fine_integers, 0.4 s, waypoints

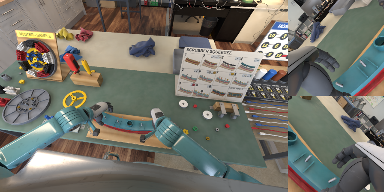R 342 -11 85, 4 1 -100, 97 22 5, 62, tips 15 8 125, 24 85 125, 7 85 125. L 339 240 89, 4 -1 -100, -98 22 -4, 63, tips 15 -8 125, 23 -85 126, 7 -85 126. Base. Camera 101 10 652, 57 8 -82, 14 -99 0
34177,-1086,8549,19456,24333,612,6179,1513,821,12467,2435,8490,12546,685,8510,12535,33885,23970,8945,-19478,24310,-534,6251,1471,-792,12452,2349,-8545,12566,654,-8541,12564,0,0,0

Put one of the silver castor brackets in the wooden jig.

36866,-8759,9618,14194,27790,651,6179,1511,831,12469,2431,8565,12544,680,8575,12540,32747,28749,12763,-20061,24121,-54,6249,1472,-801,12454,2342,-8536,12569,649,-8559,12567,0,1,0
